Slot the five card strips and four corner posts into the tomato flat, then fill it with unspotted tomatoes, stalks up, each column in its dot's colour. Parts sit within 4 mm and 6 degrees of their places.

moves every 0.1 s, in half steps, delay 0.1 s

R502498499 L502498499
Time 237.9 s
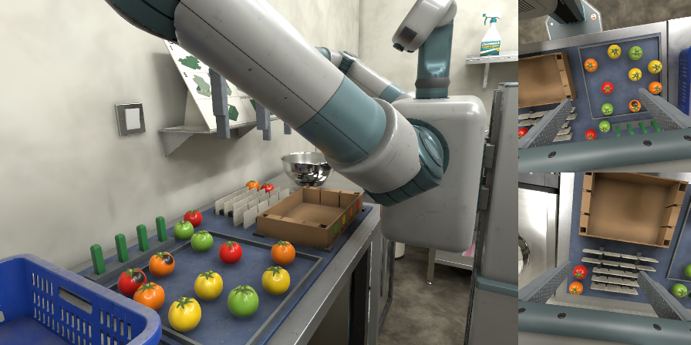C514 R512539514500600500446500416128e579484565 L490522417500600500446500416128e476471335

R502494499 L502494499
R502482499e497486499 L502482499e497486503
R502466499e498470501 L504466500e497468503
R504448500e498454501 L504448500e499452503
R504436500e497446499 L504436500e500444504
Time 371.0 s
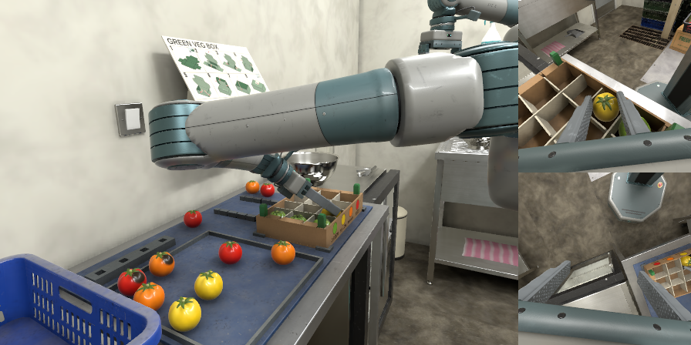C514 R636510507500600500411500455128e718463503 L547585464576563517522500402046e468517376

hold
hold
L502496499500500500510
L502496499500500500504
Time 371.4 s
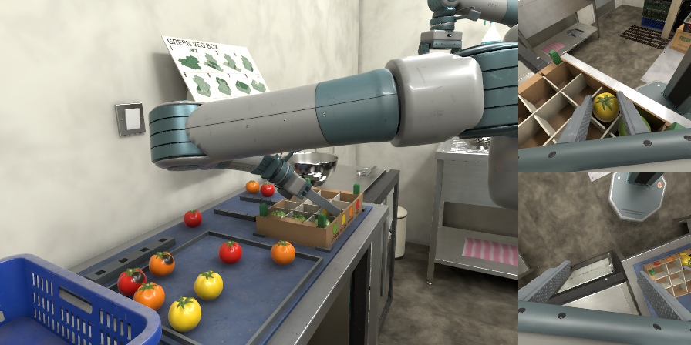C514 R636510507500600500411500455128e718463503 L547585464576563517522500402054e468517376

L501498497
hold
L501496497
L501476497
L498452495500500500508e497472499
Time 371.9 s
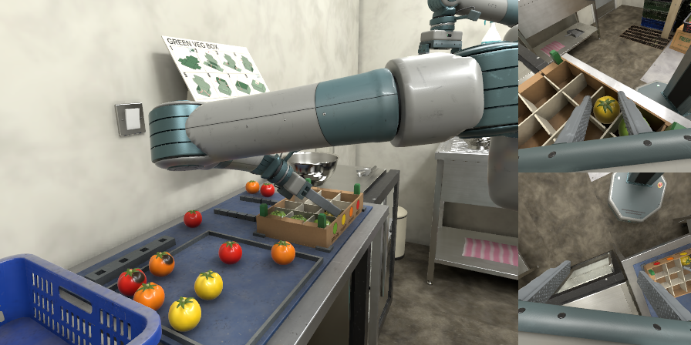C514 R636510507500600500411500455128e718463503 L547585464576563517522500402050e468516376

L483432481e493466475
L466426463e491460456
L439436438501500502500
L419456418500502504500
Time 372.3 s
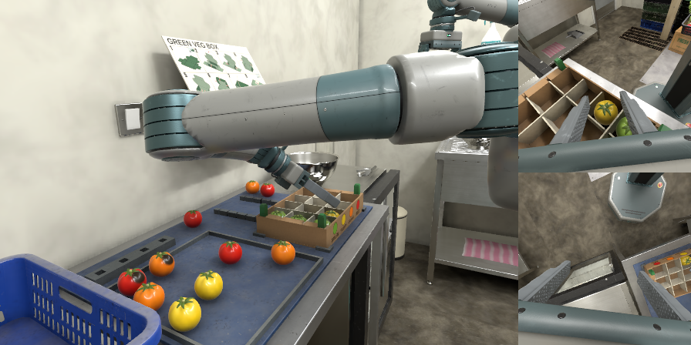C514 R636510507500600500411500455128e718463503 L543574461576563517522500402058e466510369

L407480406
L403498401499502503500
L401508402499500503500
L401514402497500503500
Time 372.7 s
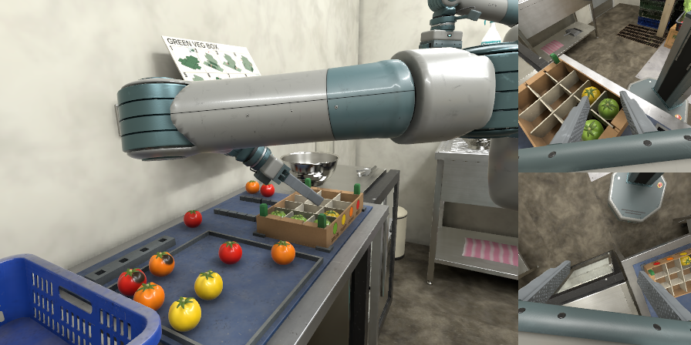C514 R636509507500600500411500455128e718463503 L527571446575564517522501402058e466509349

L401516402498500505500
L403516401
L403516401498500505500
L403516401
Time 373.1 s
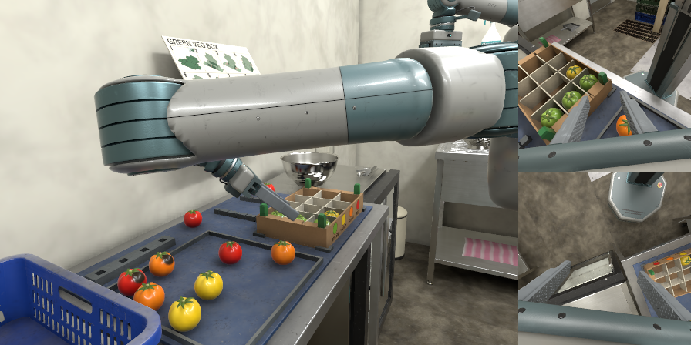C514 R636510507500600500411500455128e718463503 L510574429573566517522501402058e468509333

L403518401498502505500
L403518401498502505500
L402516404
L402516404498500505500
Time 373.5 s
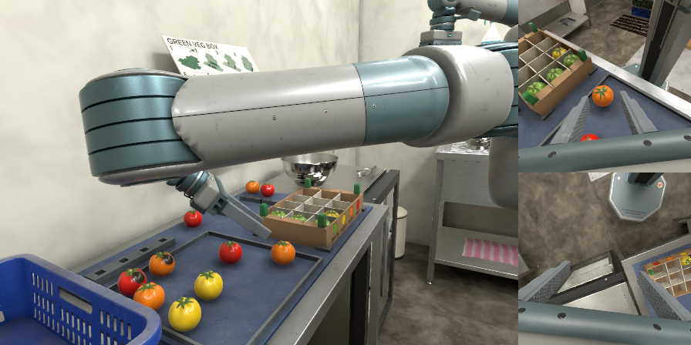C514 R635509507500600500411500455128e718463503 L493577413571568516522501402058e471508322

L404516405
L411514409498500505500
L427512425
L447508445
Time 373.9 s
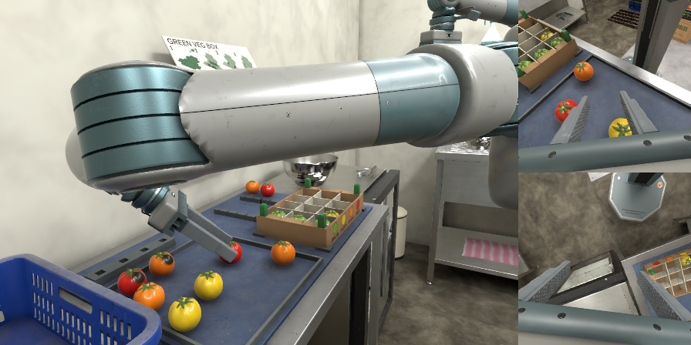C514 R635509507500600500411500455128e718463503 L477580397570569516522500402058e474507317

L470504467499502503500
hold
hold
hold
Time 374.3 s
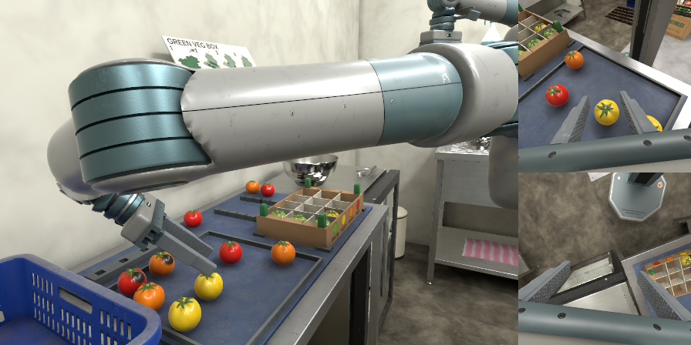C514 R635510507500600500411500455128e718463503 L471581391570570515521500402058e474507316

hold
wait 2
L505498502
hold
hold
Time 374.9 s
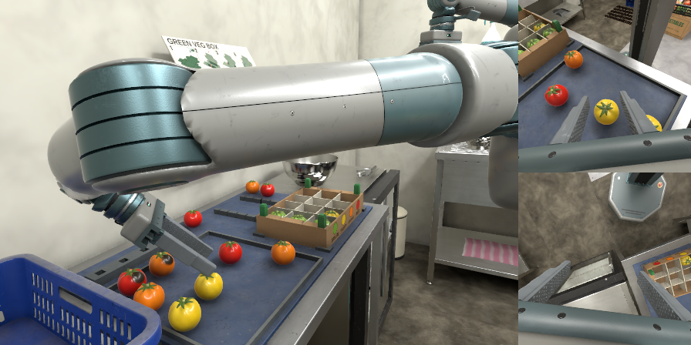C514 R635509507500600500411500455128e718463503 L471581391569570515521500402058e474507316

hold
hold
L503516501
L501534502
L501546502
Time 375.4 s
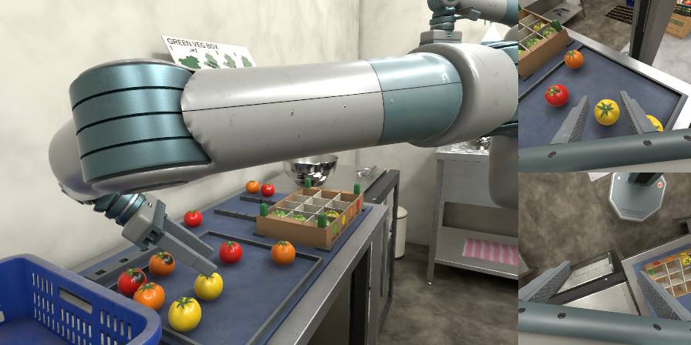C514 R636509507500600500411500455128e718463503 L471583392569570515521500402058e473508317

L500542500
L502528499
hold
hold
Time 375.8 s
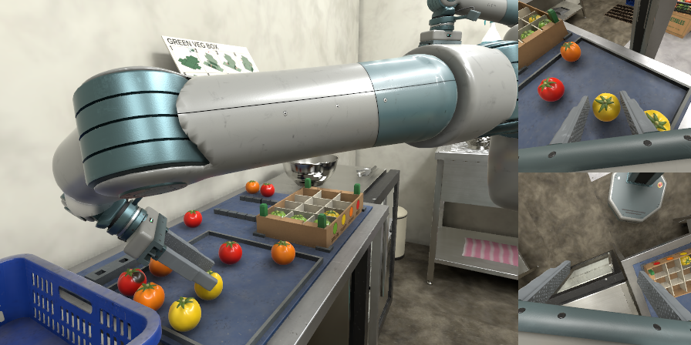C514 R635510507500600500411500455128e718463503 L471589392570570515521500402058e473509319

L504498498501500502497
L504498498501500502496
hold
L502496499500500500497
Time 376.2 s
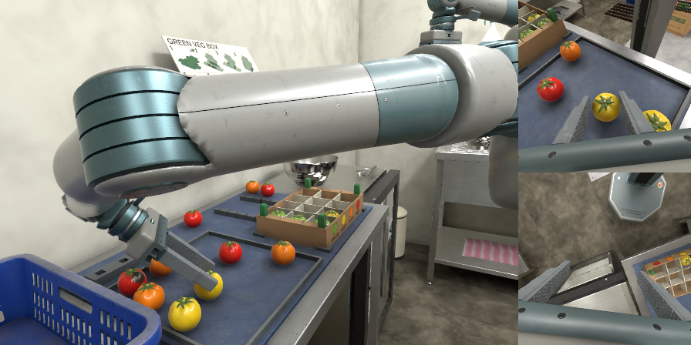C514 R635509507500600500411500455128e718463503 L471589392569571515521501402054e473509319

hold
L502496499500500500497
hold
L502498499500500500497
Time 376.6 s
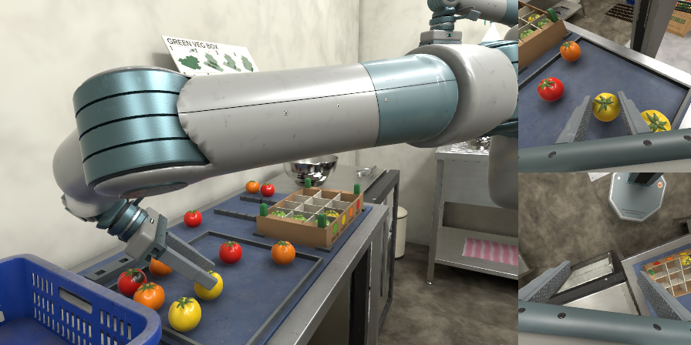C514 R635509507500600500411500455128e718463503 L471589392569571515521500402048e473509319

hold
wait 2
L504498498
L504498498500500500497
L504498498500500500496
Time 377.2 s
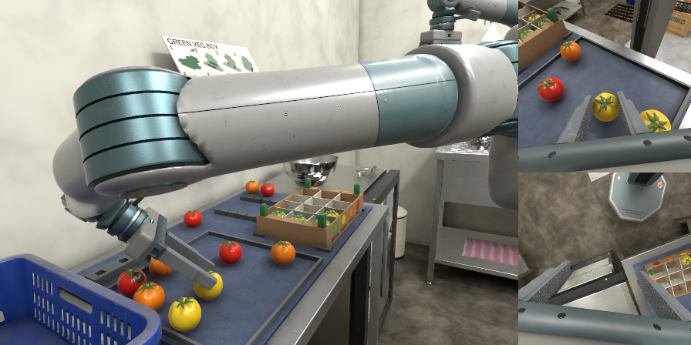C514 R635510507500600500411500455128e718463503 L471589392569570515521500402045e473509319

L504498498498500501508
hold
hold
hold
hold
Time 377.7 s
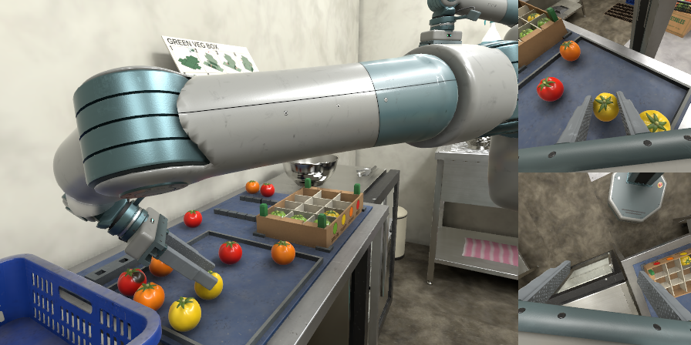C514 R635510507500600500411500455128e718463503 L471589392569571515521500402045e473509319

L502482499
L506466504
L517452519
L532450538
L553448564502500499500
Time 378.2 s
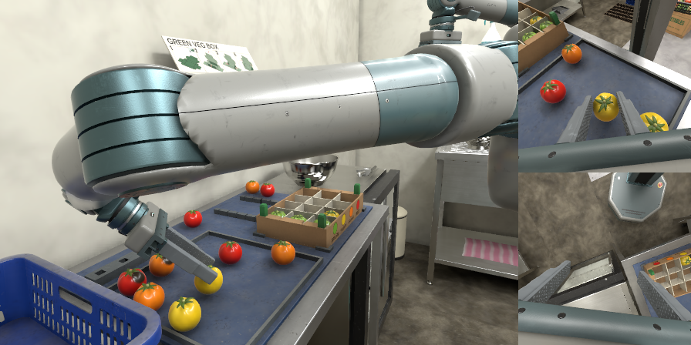C514 R635509507500600500411500455128e718463503 L472584393569571515521500402045e473508318

L567446586
L578446599
L580446604
L582450604
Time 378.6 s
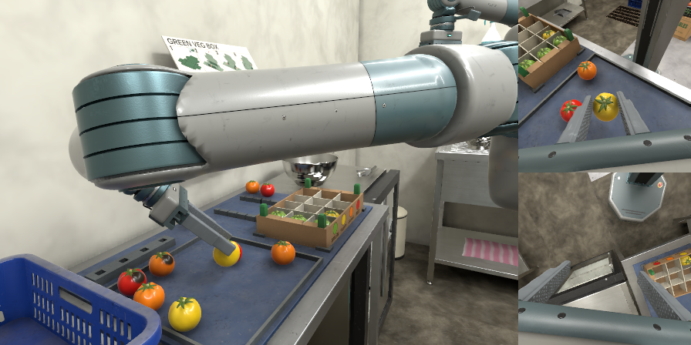C514 R635510507500600500411500455128e718463503 L483576408569571515521500402045e471508323

L583456605
L585464606e478500578
L585470606
L586478608
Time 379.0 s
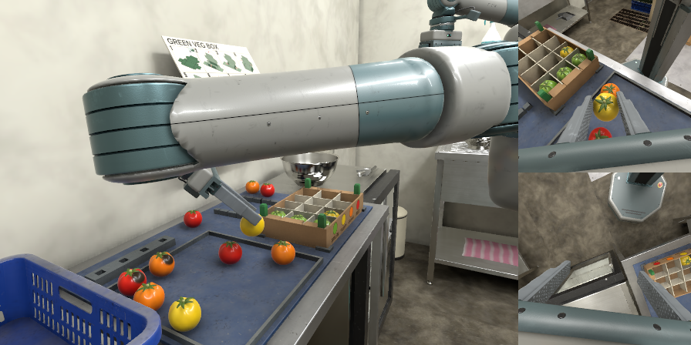C514 R635509507500600500411500455128e718463503 L497569426569571515521500402045e468508335

L587486610
L587494610
L587500610
L586506608e497512615
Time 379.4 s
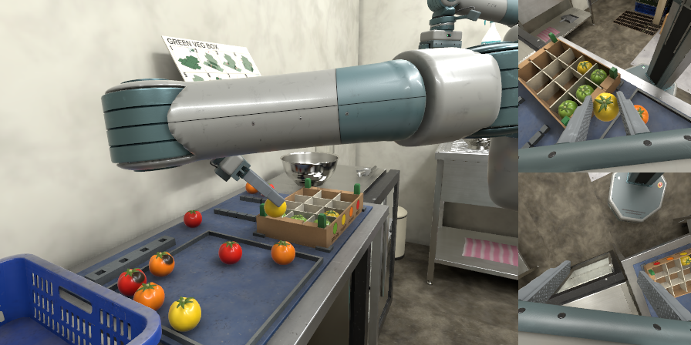C514 R635510507500600500411500455128e718463503 L511567445569571515521500402045e466510352

L586512608500500500500e502508622
L583514607
L579514603
L566512582
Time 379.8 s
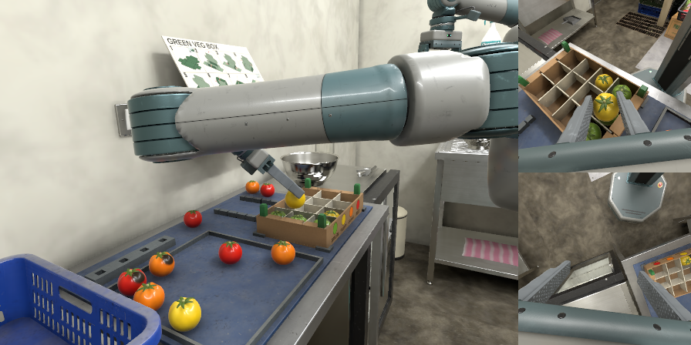C514 R636510507500600500411500455128e718463503 L525570463569571514521499402045e467512372

L549508559
L527504532
L513500514
hold
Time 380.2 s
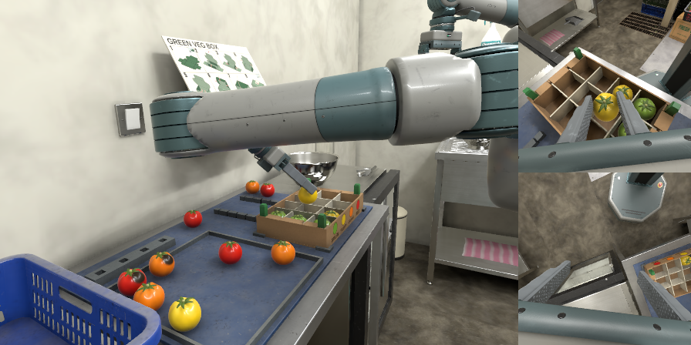C514 R636510507500600500411500455128e718463503 L533571473569571515521500402045e468513381

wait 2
L501498497
hold
L500498496
L499498494
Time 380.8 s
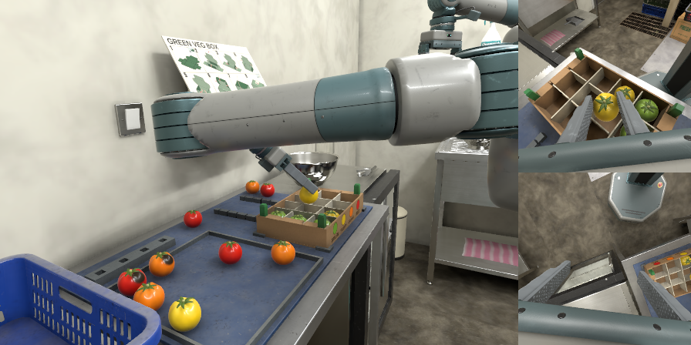C514 R636510507500600500411500455128e718463503 L533571474569571515521500402045e468513381

hold
hold
hold
hold
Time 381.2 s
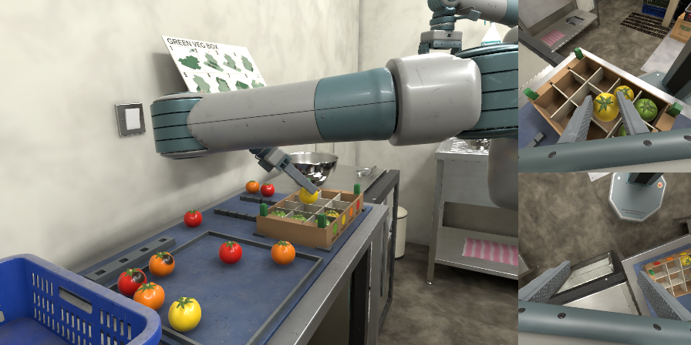C514 R636510507500600500411500455128e718463503 L533571473569571515521500402045e468513380

L502514499
L503530501
L503548501
L503554501
L502552499
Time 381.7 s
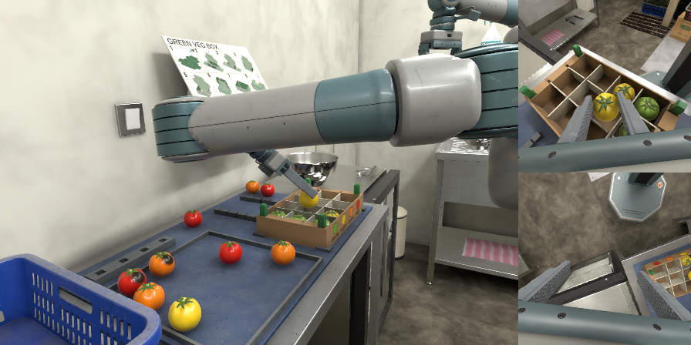C514 R636510507500600500411500455128e718463503 L533577474569571515521500402045e469516381

L502546499
L502534499e504512509
L504524498
L501512497
